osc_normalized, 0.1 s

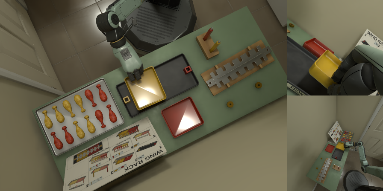R 600 66 932, 22 24 -95, 65 69 32, 0, tips 20 47 148, 24 64 151, 6 64 149, -16 64 144. Base. Camera 810 174 2028, -11 -5 -99, -31 95 -1

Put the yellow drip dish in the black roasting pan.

[0.003, -0.007, -0.003, -0.005, 0.003, -0.004, 1.00, 0.000, 0.000, 0.000, 0.000, 0.000, 0.000, 0.000, 0.000, 0.000, 0.000, 0.000, 0.000, 0.000, 0.000, 0.000]
